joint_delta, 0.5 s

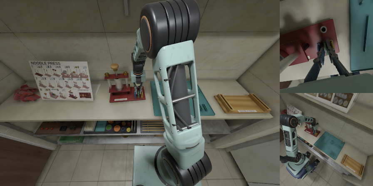R joints -27 29 -11 103 7 48 6, 490 157 65, 0 0 -100, 12 -99 0, 16. Torso joints 282. Base. Camera -2 136 615, 65 1 -76, 2 -100 0

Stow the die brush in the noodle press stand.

R508462495497489531490516 B500500500
